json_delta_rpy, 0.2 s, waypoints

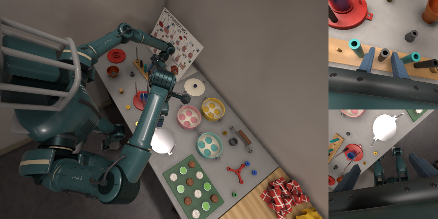R 416 -17 396, 0 0 -100, 0 -100 0, 110. L 388 427 56, -59 -38 -71, -54 84 1, 37. Base. Camera 368 -306 1020, 10 43 -90, 100 -4 9

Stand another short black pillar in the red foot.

{"left": {"position": {"x": 0.0, "y": 0.1, "z": 0.0}, "rotation": {"roll": -0.2, "pitch": 0.1, "yaw": 0.2}, "grip": 0.00}, "base": {"forward": -0.6, "left": -0.4, "turn_left": 0.0}}
